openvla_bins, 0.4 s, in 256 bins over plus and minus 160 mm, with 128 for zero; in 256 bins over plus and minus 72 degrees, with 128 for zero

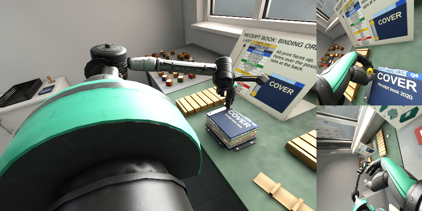R 376 98 -54, -59 -60 55, 66 4 75, 19, tips 15 30 124, 24 64 125, 6 64 125, -10 40 66, -22 39 59. L 291 -8 607, 17 78 60, -51 59 -63, 16, tips 19 -31 124, 24 -61 125, 6 -63 125, -9 -40 60, -21 -39 54. Base. Head 73 34. Camera 1250, -18 -78 -60

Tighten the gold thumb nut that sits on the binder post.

128 128 128 128 128 128 50 128 128 128 128 128 128 128 128 128 128 128 128 128 128 128 127 127 129 139 175 163 5 126 134 130 128 125 129 128 125 129 127 127 127 127 127 126 128 128 128 128 128
